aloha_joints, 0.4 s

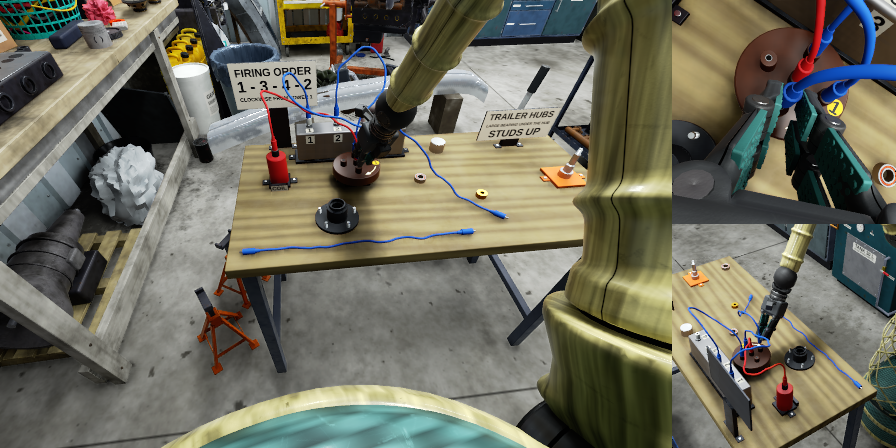R joints 144 13 -2 111 -44 1 26, 813 -312 126, 55 6 -84, 11 -99 1, 15. Torso joints 570. Base. Camera 128 -24 619, 66 -20 -72, -29 -96 0
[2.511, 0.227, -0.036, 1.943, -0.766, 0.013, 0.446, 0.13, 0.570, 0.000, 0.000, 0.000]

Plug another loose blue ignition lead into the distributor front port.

[2.466, 0.195, -0.058, 1.943, -0.749, 0.071, 0.449, 0.00, 0.570, 0.000, 0.000, 0.000]
